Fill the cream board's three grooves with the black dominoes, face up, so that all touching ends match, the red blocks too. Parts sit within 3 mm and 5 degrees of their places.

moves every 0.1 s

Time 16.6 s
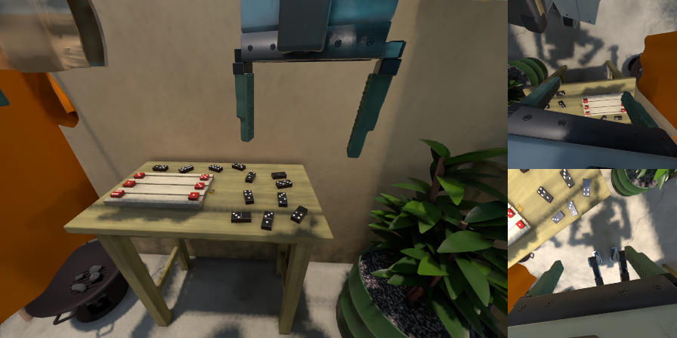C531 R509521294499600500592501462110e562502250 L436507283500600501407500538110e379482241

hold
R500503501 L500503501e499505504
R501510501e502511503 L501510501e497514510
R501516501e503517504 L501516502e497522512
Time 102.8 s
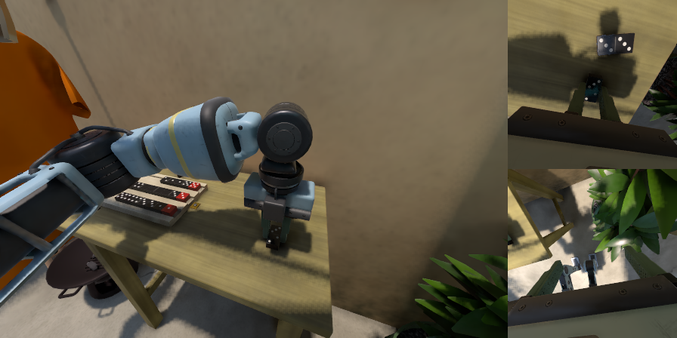C531 R570536264499600501592501462110e618517215 L507574305501600500595500470024e432536311

hold
hold
hold
L500491500
L499481501500498500500
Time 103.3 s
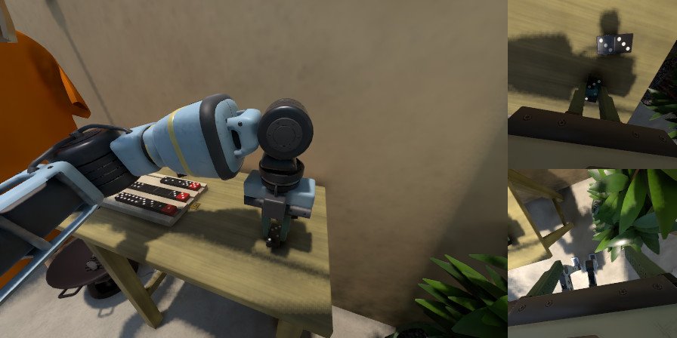C531 R570536264499600500592501462110e618517215 L507571305501600500596499470023e432535311

L494476504500491500500
L488479508500484500500
L478487513500481500500e478490498
L469495518500481500500
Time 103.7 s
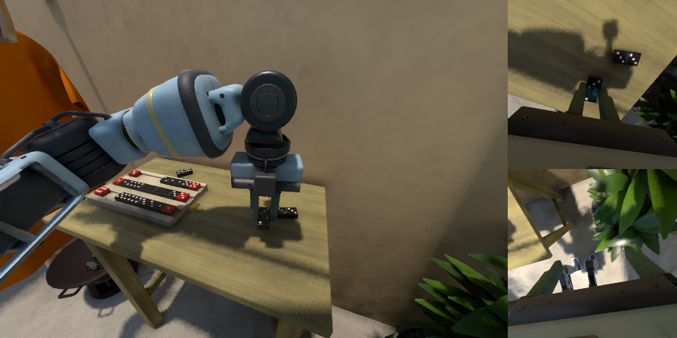C531 R570536264499600501592501462110e617517215 L502564308501600501599499490023e427530310

L462499522500481500500
L459500524500481501500
L458500525500480501500
L458500525500480500500e465501492
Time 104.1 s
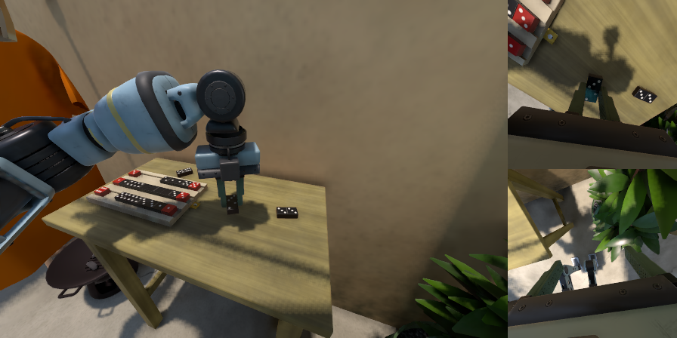C531 R570536264499600501592501462110e618517215 L482564320500600500597500523023e412532308

L458499525500481500500e465500490
L458499524500481500500
L458499524500480500500
L458500525500480500500
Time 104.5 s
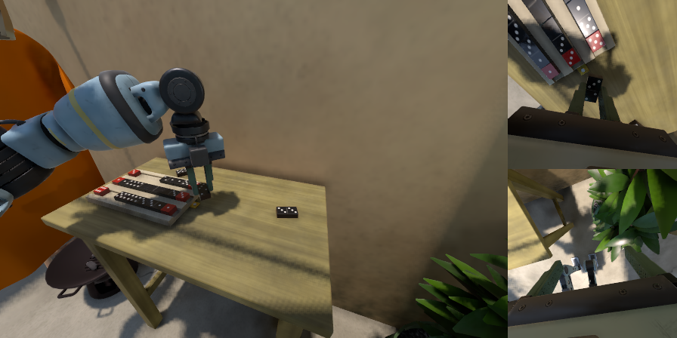C531 R570535264499600501592501462110e617517215 L464563330501600500586499550023e397533303

L458500525500481501500
L458500525501481501500e477500488
L458500525501481500500
L458499525500480500500
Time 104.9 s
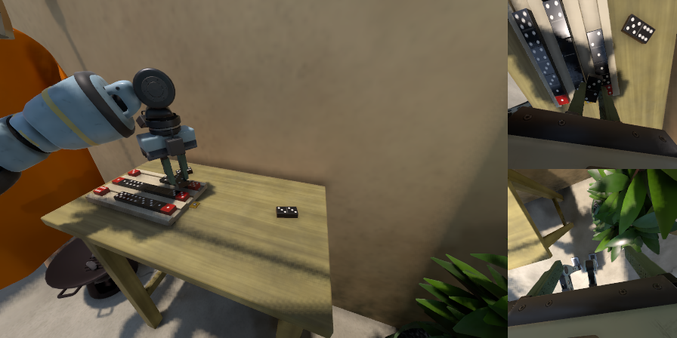C531 R570535264499600501592501462110e617517215 L445563341501600500568499573023e387534298

L458499524500481501500
L459500524501481501500
L462501522501481500500
L467503520500481500500
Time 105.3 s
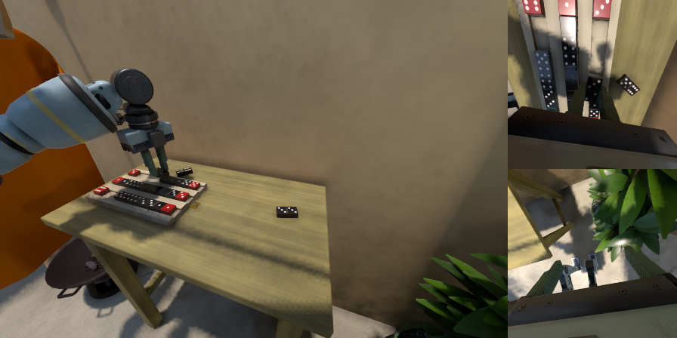C531 R570535264499600501592501462110e617517215 L428563351501600501544499590023e382535295

L476505514500484500500
L485506509500489500500e496499497
L493503504500495501500
hold
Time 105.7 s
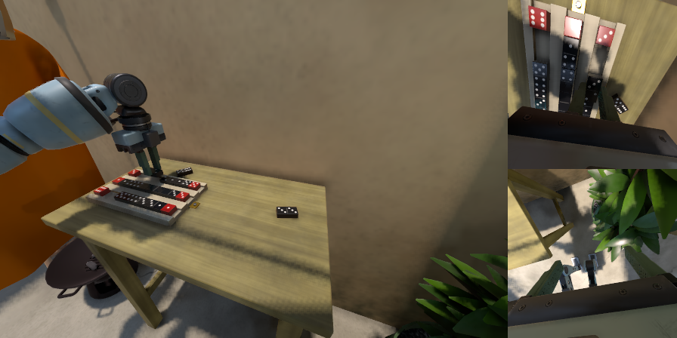C531 R570536264499600501592501462110e617517215 L422565354500600500531499595023e381536294

L501500500501500500500
hold
L500500500
L500501500499500500504
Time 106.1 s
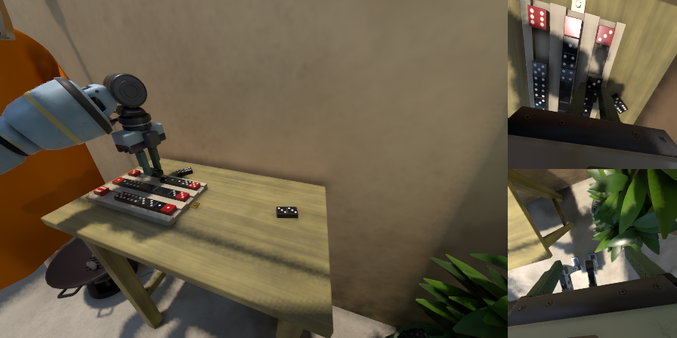C531 R570536264499600501592501462110e617517215 L422565354501600501531499595023e381536294

L500504500
L501508500
L501509500
L501509499
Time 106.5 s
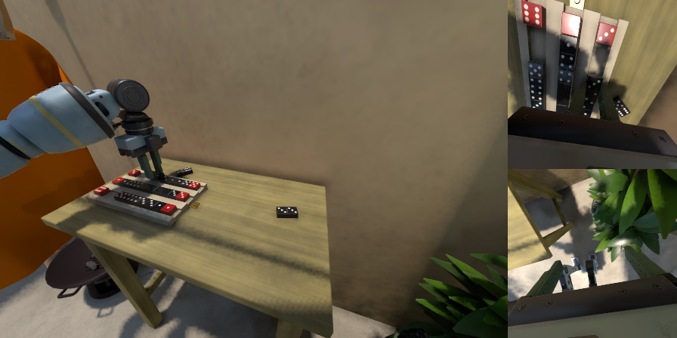C531 R570536264499600501592501462110e617517215 L422568354501600500531499595023e381537294

L501507499
L501505500
L501503500
hold
hold
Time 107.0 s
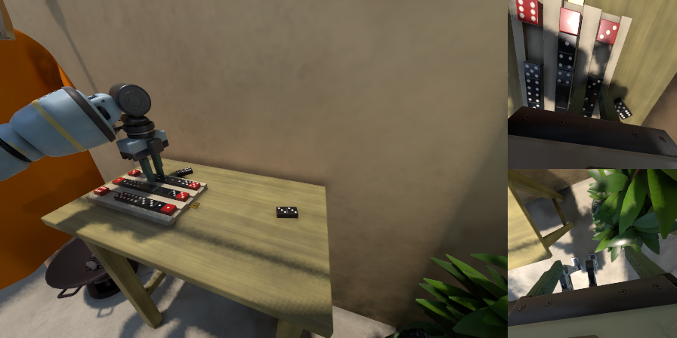C531 R570536264499600501592501462110e617517215 L423570354501600500531499595023e380538294

L500501500500500500510
L500501500500500500509
hold
hold
L500495500
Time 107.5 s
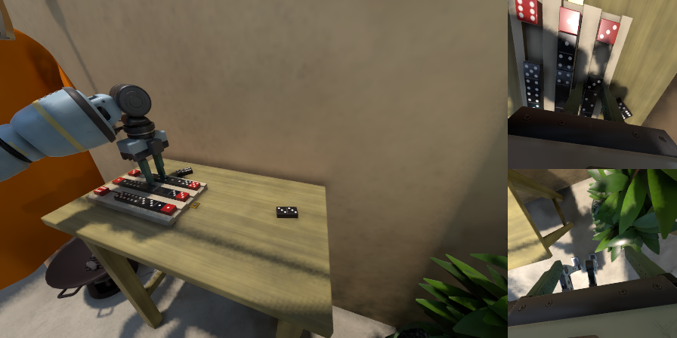C531 R570536264499600501592501462110e617517215 L423570354501600500531499595032e380538294

L500487500
L507484498500499500512
L517489494500497500500
L530494490500496500500
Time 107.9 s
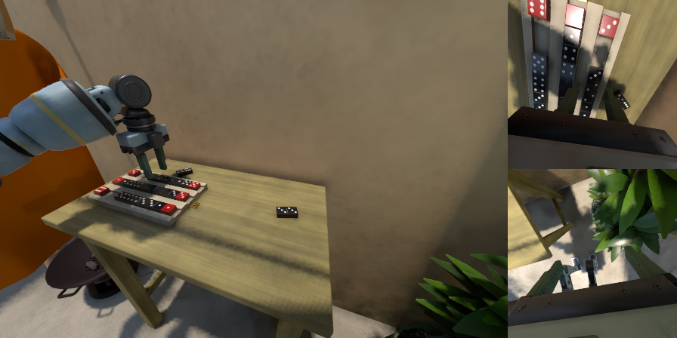C531 R570536264499600501592501462110e617517215 L426565353501600500529499596044e382536295

L541498486500496500500e513495508
L548500483500496500500e517494510
L549499483500495500500
L549500483500496500500
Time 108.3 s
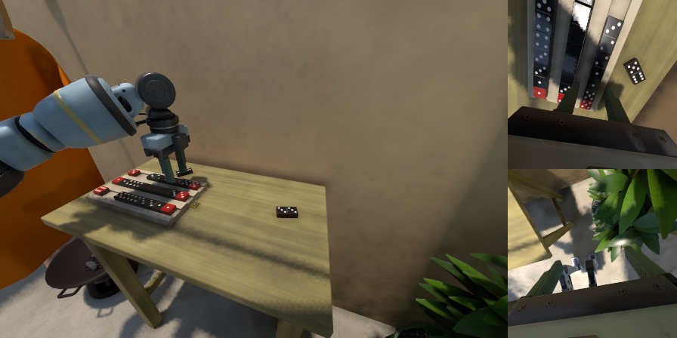C531 R570535264500600500592501462110e617517215 L446564346501600501523499597044e389534299

L550500482500496499500
L549501482500496499500e527496512
L549500483500496500500e530493511
L549500483500496500500e534493511
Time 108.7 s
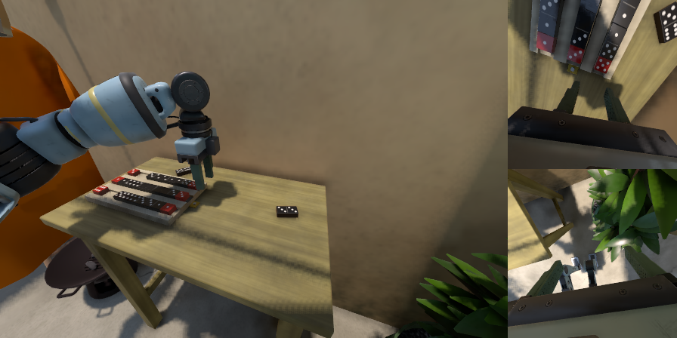C531 R570535264500600500592501462110e617517215 L467564339501600501517499599044e402532305

L550500483500496500500e536495510
L548501483500496500500e538496509
L549500483500495499500e539495507
L549499483500495499500e541495505
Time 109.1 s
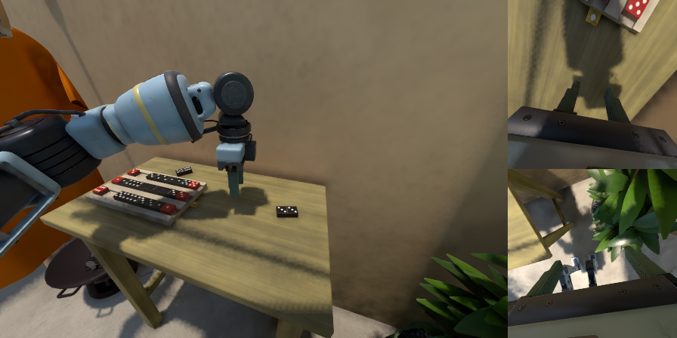C531 R570535264500600500592501462110e617517215 L489564331500600501510499600044e418530309

L549500482500496499500e543495503
L547501483500496500500e540496500
L542502486500496500500e537496498
L533504489500497499500
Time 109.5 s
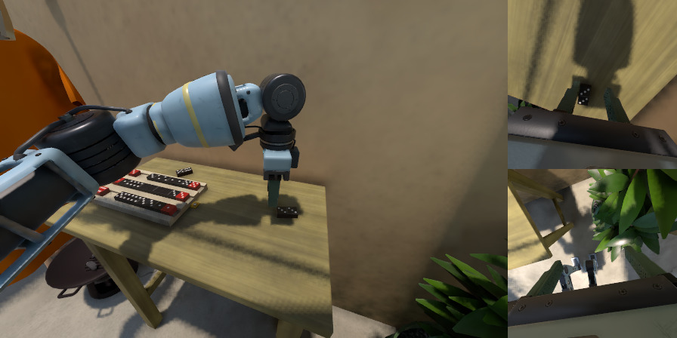C531 R570536264500600501592501462110e617517215 L509565324500600500503500600044e436528309

L522505492500497499500
L512504496
L505502498
hold
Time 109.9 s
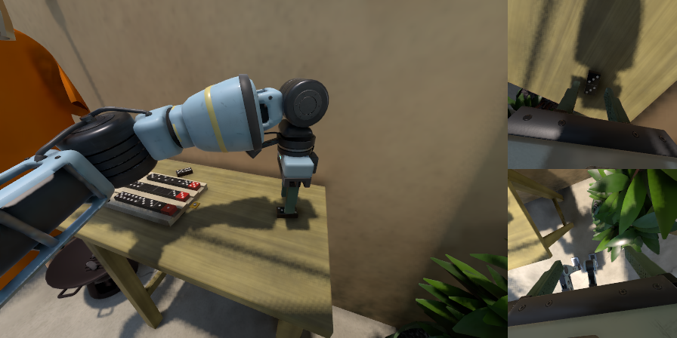C531 R570536264499600500592501462110e617517215 L516567322501600500501500600044e442529309

L500500500
hold
L500505500
L501514500
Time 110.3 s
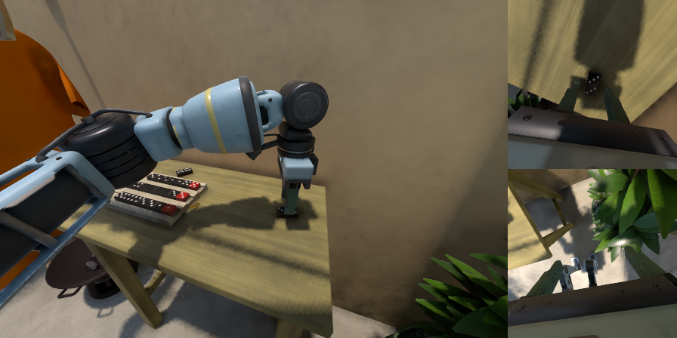C531 R570536264499600501592501462110e617517215 L516567322501600500501499600044e441529309

L501517501
L500513501
L500508500
hold
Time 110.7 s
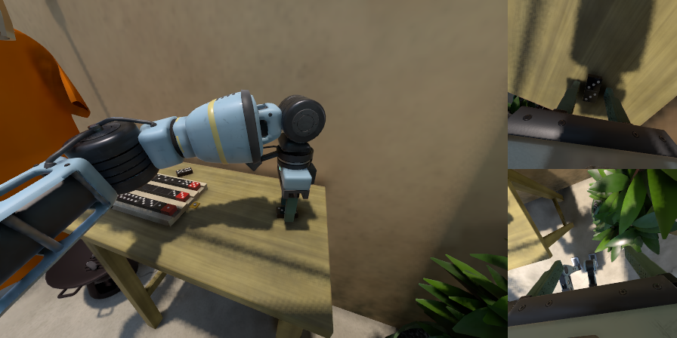C531 R570536264499600501592501462110e617517215 L516573322501600500501500600044e441532309

hold
L500500500500500500460
L500500500500500500460
L500500500500500500460
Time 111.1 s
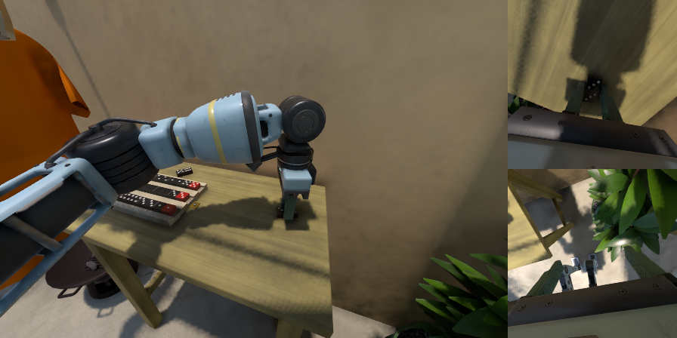C531 R570536264499600501592501462110e617517215 L516573322501600500501500600024e441533310

L500500500500500500471
hold
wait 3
L500491500
L499481500500498500500
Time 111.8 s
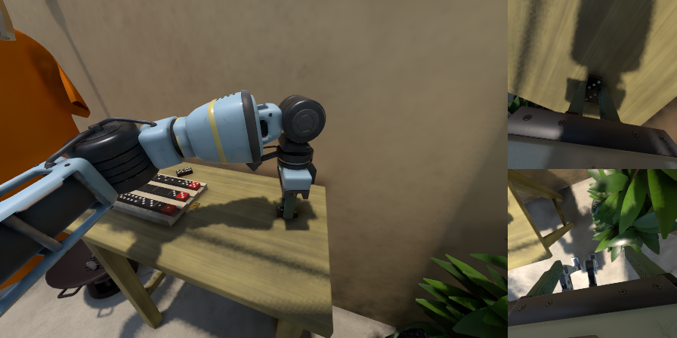C531 R570536264499600500592501462110e617517215 L516572322501600500501500600023e441532309

L493476502500491500500
L484478506500484500500e489486499
L472485511500481500500e475490500
L461494514500481500500e464496501
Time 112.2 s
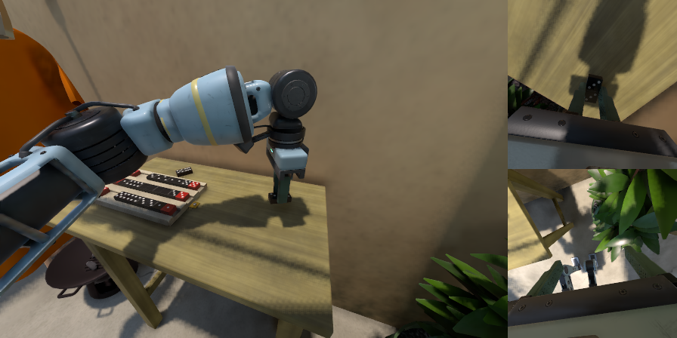C531 R570536264499600501592501462110e617517215 L509563325501600501481499598023e436527309

L454500516500481500500
L449501517500480501500
L448500518499480501500
L448500518499481500500
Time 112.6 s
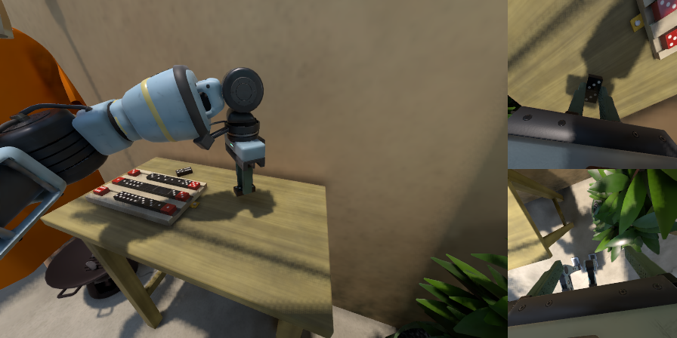C531 R570535264499600501592501462110e617517215 L488563332501600501453500588023e417528308

L448500518500481500500e458503491
L448499518500481500500e461501489
L448499518500480501500e464502488
L448500518500480501500e468504488
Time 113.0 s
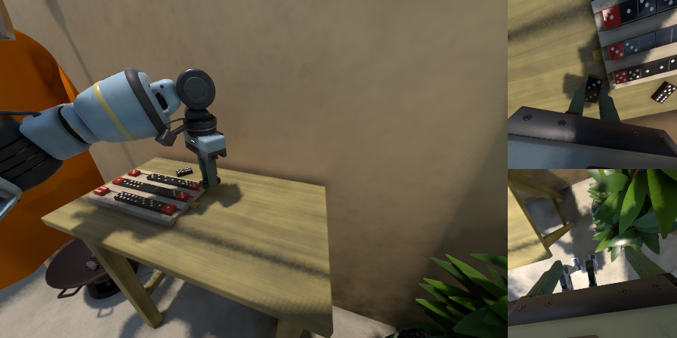C531 R570535264499600501592501462110e617517215 L465563339501600500429501571023e400530304

L448500518500481500500e469504487
L447499519500481500500
L448499518500481501500
L448500518500480501500
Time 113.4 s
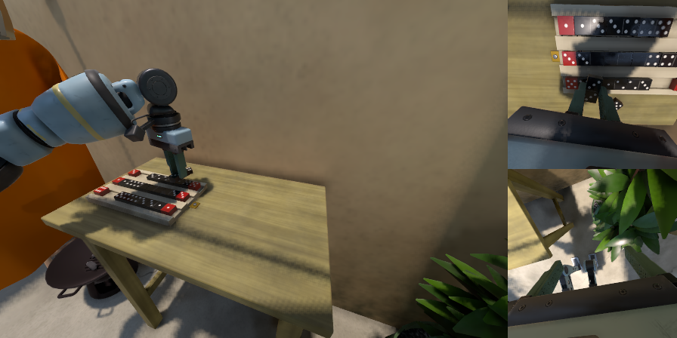C531 R570535264499600501592501462110e617517215 L445563346501600500414501550023e388532298

L448500518501480500500
Re500500500 L449500518501481500500e483501488
L453499516500481500500e487499490
L459499514500480501500
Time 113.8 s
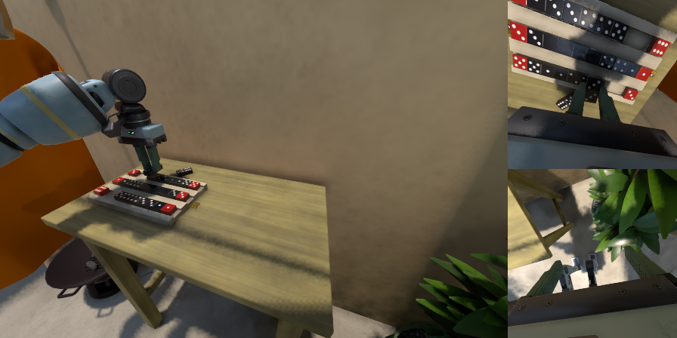C531 R570535264499600501592501462110e617517215 L420563355502600501402501519023e380533293

L470500510500480501500
L482500507500480500500
L492500503500476500500
L498500501500471501500
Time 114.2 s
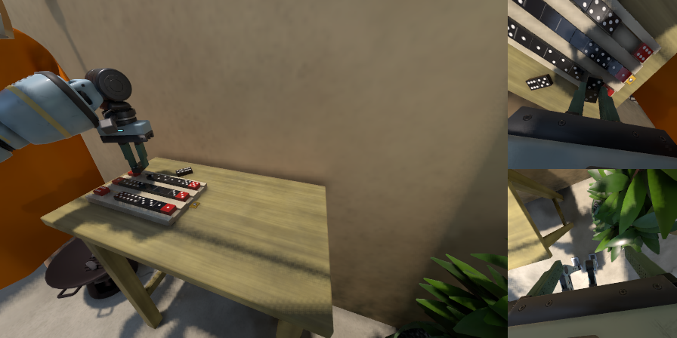C531 R570535264499600501592501462110e617517215 L411563358501600500401501486023e379534292

L500500500501467501500
L501499500501464500500e499498498
L500499500500463499500
L500500500500463499500
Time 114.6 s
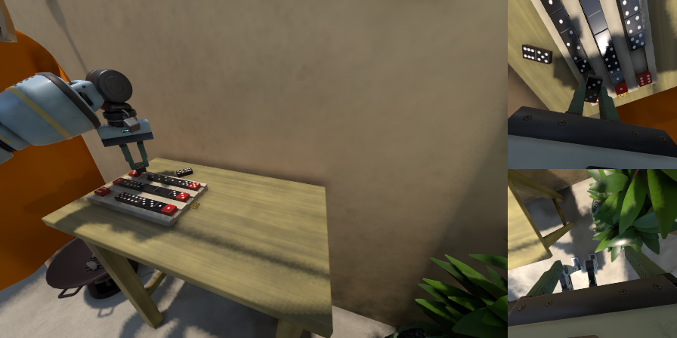C531 R570536264499600501592501462110e618517215 L411563358501600501417501444023e379534292

L500501500500465500500
L500501500500468500500
Re500500499 L500504500500473500500e499498499
L500507500500479500500
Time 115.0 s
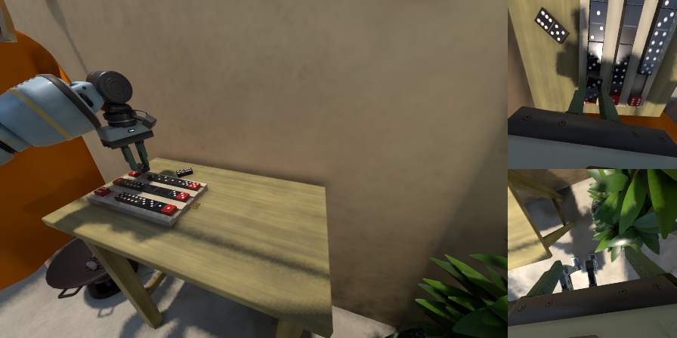C531 R570536264499600501592501462110e617517215 L411564358501600501459501409023e379534292

L500505500500488500500
hold
hold
hold
L501502500500500500504
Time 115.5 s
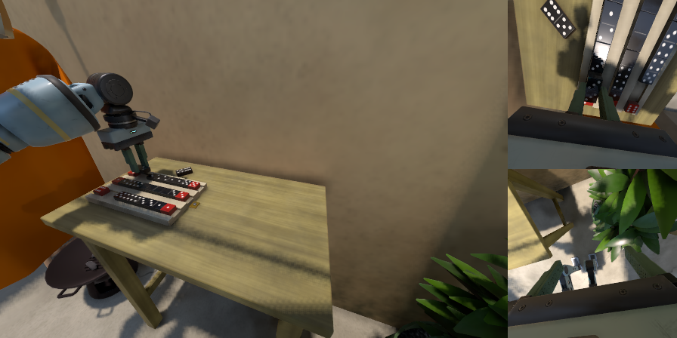C531 R570535264499600501592501462110e617516215 L411565358501600501469501405023e378534292

L501504499
L500507499
L500508500
L500508500
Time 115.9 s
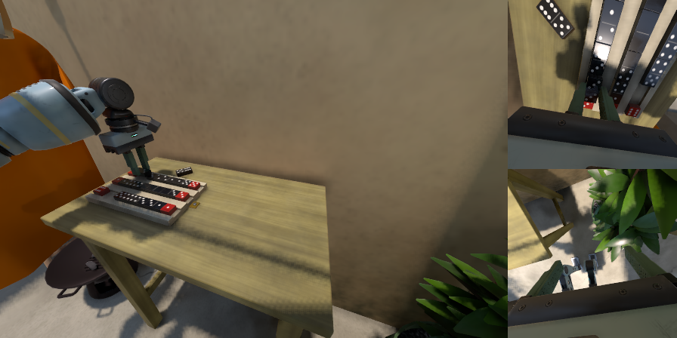C531 R570535264499600501592501462110e617516215 L411567358501600501469501405023e378535291

L500506500
L500505500
L500504500
hold
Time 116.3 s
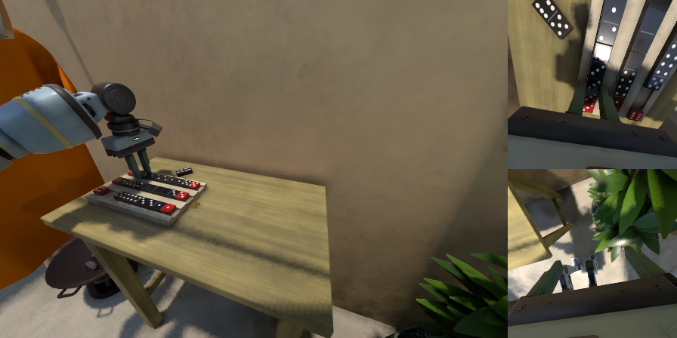C531 R570535264499600501592501462110e617516215 L411570358501600501469501405023e377536291

L500501500
hold
hold
L500501500500500500510
L500501500500500500509
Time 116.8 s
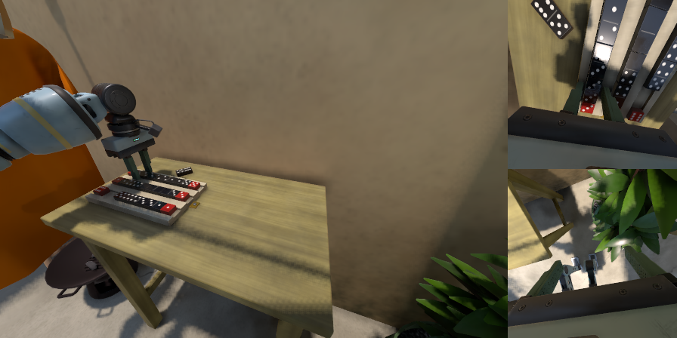C531 R570535264499600501592501462110e617516215 L411570358501600501469501405033e377536291

L500500500
hold
L500495500
L500487500
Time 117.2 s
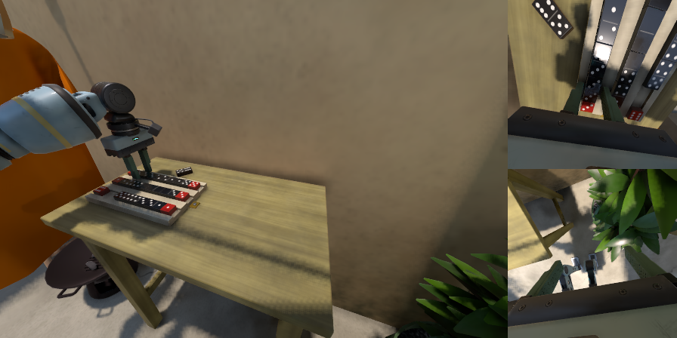C531 R570535264499600501592501462110e617516215 L411569358501600501469501405032e377536291

L506484502500504500512
L516488506500512500500
L529494511500518500500
L540498515500520500500
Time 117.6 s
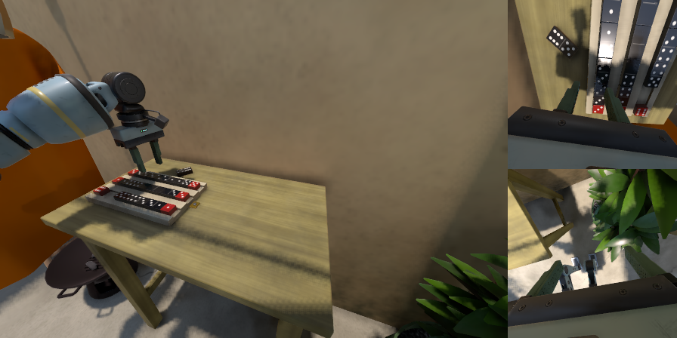C531 R570535264500600501592501462110e617516215 L418564360501600501455501411044e383533295

L544500517500520500500e534492520
L541500516500519500500
L533500512500519500500
L522501508500519500500
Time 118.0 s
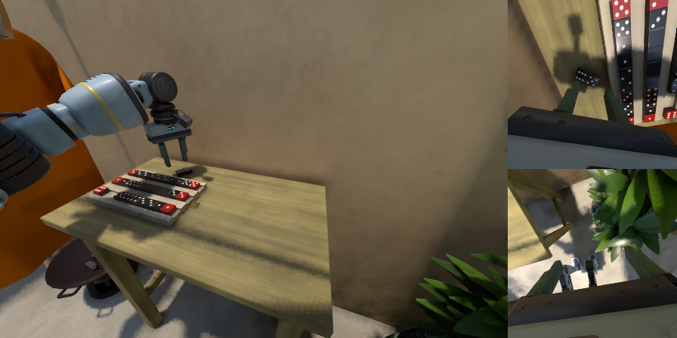C531 R570535264500600501592501462110e617516215 L436564367501600500428501431044e397531303

L512500505501523500500
L504499502501530500500
L500500500500537500500
L499501500500541500500e500498501
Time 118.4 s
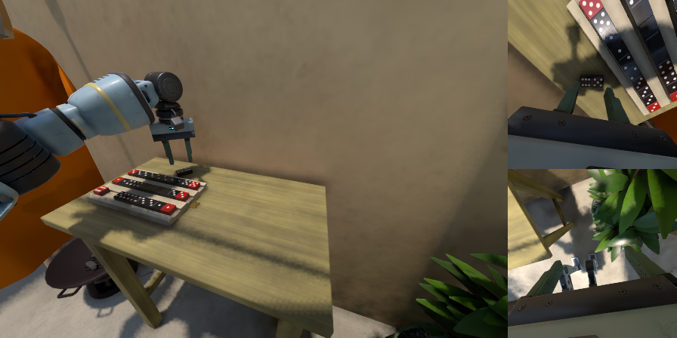C531 R570535264499600501592501462110e617516215 L438564368501600501404501472044e400531304

L500500500500542500500
L500499500500543500500
L500500500500543500500
L500501500500543500500e499499499
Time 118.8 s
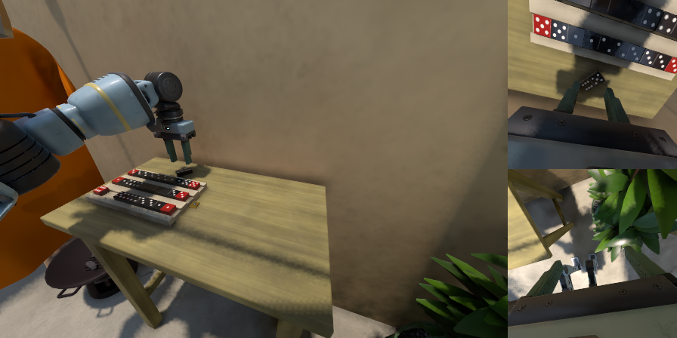C531 R570535264499600501592501462110e617516215 L438564368501600501407501535044e400531304

L500500500500541500500
L500499500500539500500
L500503500500534501500
L500506500500526500500
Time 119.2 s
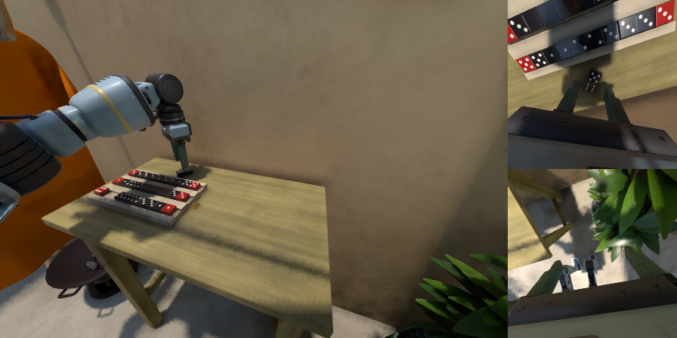C531 R570536264499600501592501462110e617517215 L438565368501600501435500576044e400532304

L500506500500516500500
L500504500500507500500
hold
L500500500
hold
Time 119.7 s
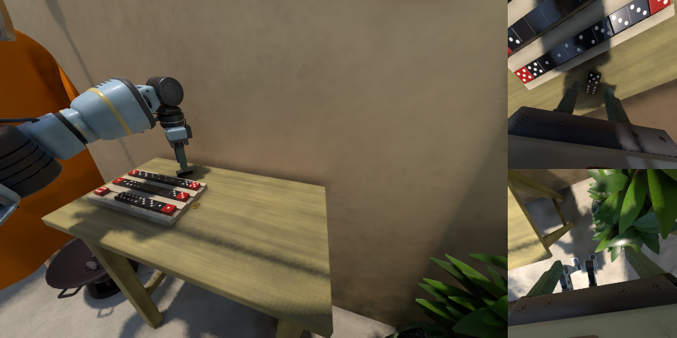C531 R570536264499600501592501462110e617517215 L438567368501600501447500585044e400533304

L500504500
L500513500
L500517500
L500514500
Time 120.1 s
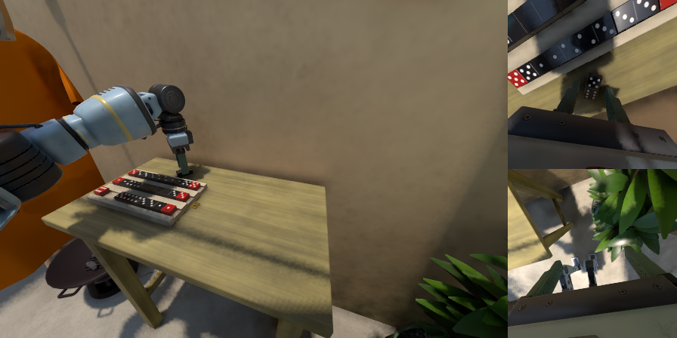C531 R570536264499600501592501462110e618517215 L438572368501600501446500584044e399535304

L500508500
hold
hold
L500499500500500500460
L500500500500500500460
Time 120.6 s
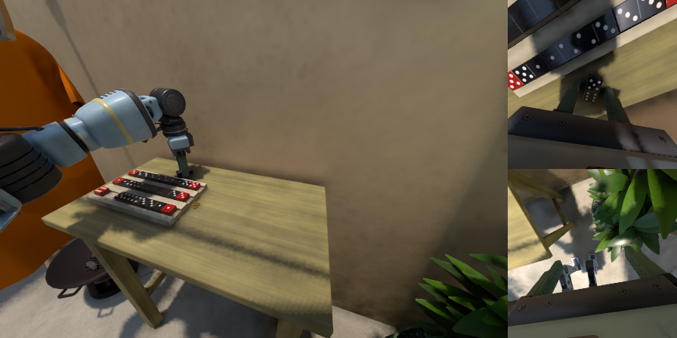C531 R570536264499600501592501462110e617517215 L438573368501600501446500584043e398536304

L500500500500500500460e500496500
L500501500500500500471
hold
L500500500
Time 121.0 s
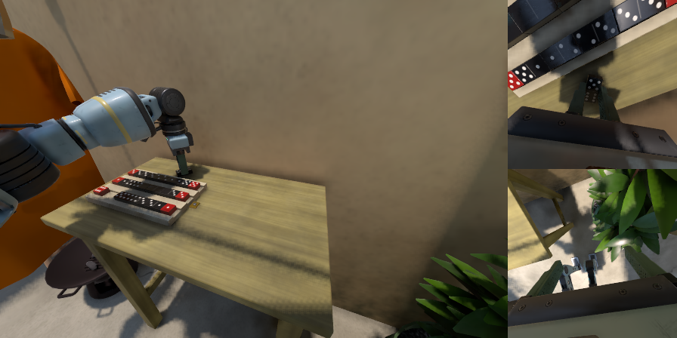C531 R570535264499600500592501462110e617516215 L438573368501600501446500584023e398535304

hold
hold
L500491500
L499481499500499500500
L495475495500492500500
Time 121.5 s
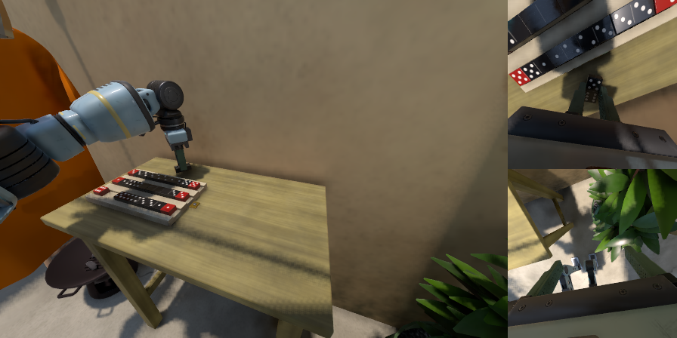C531 R570535264499600500592501462110e617516215 L438569368501600501446500584023e399533304

L489477490500484500500
L480485481500481500500
L472495473499481500500
L466499468499481500500e458505477
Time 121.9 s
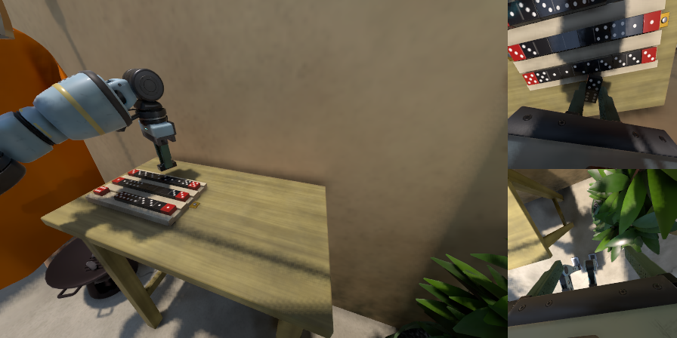C531 R570535264499600501592501462110e617516215 L428563358501600501424500565023e389532299

L463500465500480500500e457506471
L462500464500480500500e459508469
L462500464499480500500e463509468
L465499467499481500500
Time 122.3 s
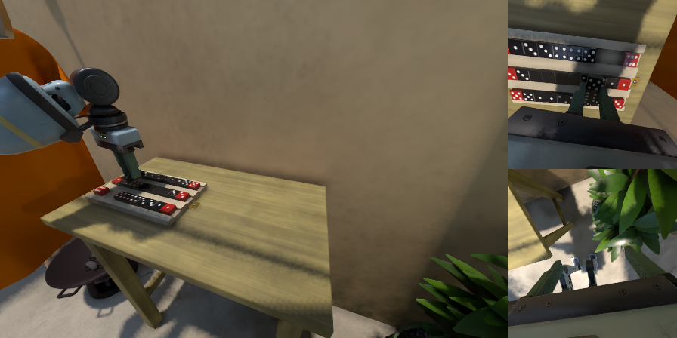C531 R570535264499600500592501462110e617516215 L414563345501600501409500542023e371535286

L470500470499481500500
L479500479499481500500
L486500487500479500500
L493500494500473500500
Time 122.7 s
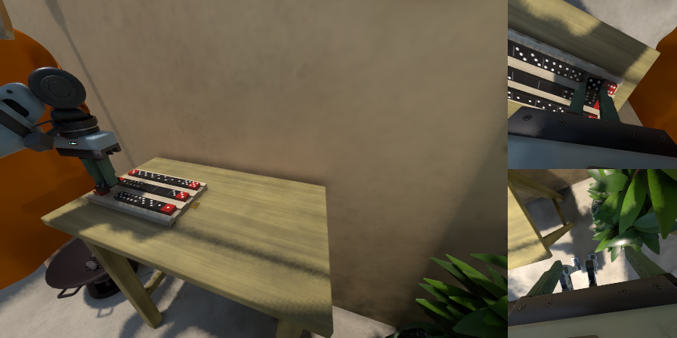C531 R570535264499600501592501462110e617516215 L403563335501600501400501509023e363539277

L498500498500466500500
L500500500500460500500
L500500500500458500500
L500500500500457500500
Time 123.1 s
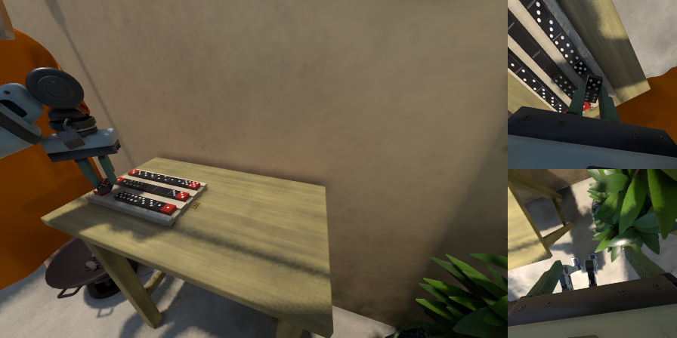C531 R570535264499600501592501462110e617516215 L403563334501600501413501451023e363539276

L500500500500457500500
L500500500500459500500
L500501500500462500500
L500504501500469500500
